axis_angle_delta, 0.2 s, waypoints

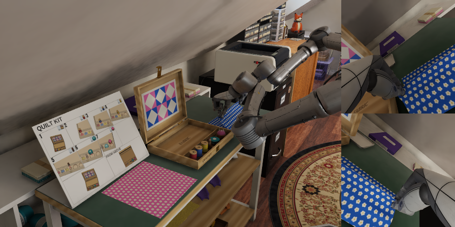R 662 -242 75, 5 0 -100, 100 0 5, 0, tips 17 44 135, 18 54 135, 7 49 67, -11 47 60. L 664 -22 75, 5 0 -100, -100 0 -5, 0, tips 17 -43 136, 18 -55 136, 7 -48 67, -11 -46 60. Base. Camera 23 1362 738, 51 -76 -40, -83 -56 0

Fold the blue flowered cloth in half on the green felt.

right position: 3.6 0.0 -2.6; rotation: 0.01 1.00 -0.02 15.5; thumb: 0.5 3.5 -1.8; index: 0.8 -3.5 -2.1; middle: 0.0 0.0 0.1; ring: 0.0 0.0 0.0
left position: 3.7 0.0 -2.5; rotation: -0.01 1.00 0.00 15.4; thumb: 0.5 -4.0 -2.1; index: 0.8 3.5 -2.1; middle: 0.0 0.0 0.0; ring: 0.0 0.0 0.0
base: 0.0 0.0 0.0
